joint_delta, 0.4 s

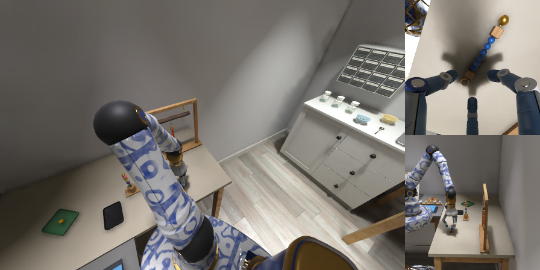R joints 4 29 -42 134 41 30 -50, 301 -214 59, 0 0 -100, 87 -49 0, 54, tips 0 -35 147, 30 17 146, -30 17 146. Torso joints 536. Base. Camera -17 80 766, 38 -63 -68, -86 -52 0

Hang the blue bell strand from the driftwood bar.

R580552581490571452429489t500508500i494497500m504497500 B500500500
